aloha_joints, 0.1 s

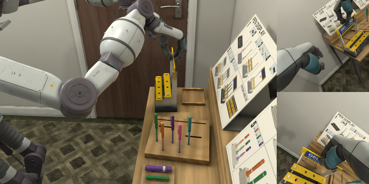R joints 84 6 -57 86 19 -94 58, 829 145 224, 8 0 -100, 100 -5 8, 3, tips 21 45 153, 29 67 155, 6 68 155. L joints 87 74 -69 100 79 -43 5, 750 440 194, 12 -4 -99, -92 36 -13, 32, tips 23 -65 146, 30 -117 155, 6 -118 155. Torso joints 482. Base. Camera 724 -938 769, -5 83 -56, 100 2 -6
[1.511, 1.298, -1.207, 1.749, 1.378, -0.748, 0.086, 0.27, 0.023, -0.065, 0.146, 0.030, -0.117, 0.155, 0.006, -0.118, 0.155, 1.471, 0.100, -0.997, 1.495, 0.329, -1.634, 1.017, 0.02, 0.021, 0.045, 0.153, 0.029, 0.067, 0.155, 0.006, 0.068, 0.155, 0.482, 0.000, 0.000, 0.000]

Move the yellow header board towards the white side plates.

[1.511, 1.298, -1.207, 1.749, 1.378, -0.748, 0.086, 0.27, 0.023, -0.064, 0.147, 0.030, -0.117, 0.155, 0.006, -0.118, 0.155, 1.471, 0.100, -0.997, 1.496, 0.329, -1.635, 1.017, 0.06, 0.022, 0.042, 0.152, 0.029, 0.071, 0.156, 0.007, 0.072, 0.155, 0.482, 0.000, 0.000, 0.000]
